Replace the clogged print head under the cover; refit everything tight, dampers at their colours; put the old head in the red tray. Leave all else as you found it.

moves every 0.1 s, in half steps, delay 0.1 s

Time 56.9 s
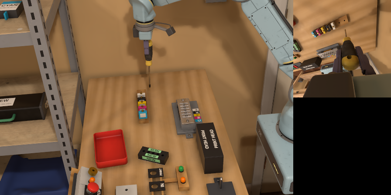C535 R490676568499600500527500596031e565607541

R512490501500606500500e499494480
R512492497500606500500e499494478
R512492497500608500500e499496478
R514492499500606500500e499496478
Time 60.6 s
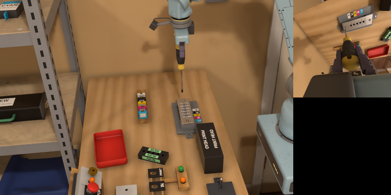C535 R519668553500600500500500400031e588593517

R503534492
R502532494
R500520498
R500516500
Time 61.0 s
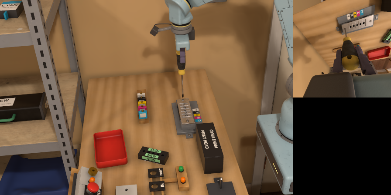C535 R520674552500600500500500400031e586593517

R500518500500494500500
R496512500500458500500
R492508499500418498500
R488508495500398498500
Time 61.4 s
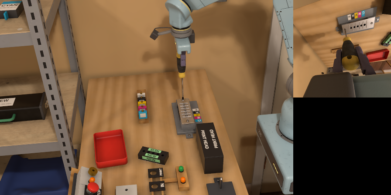C535 R519676552500600500520500402031e585594518

R490506493500390498500
R491506491500390498500
R493506490500392498500
R495506488500390498500
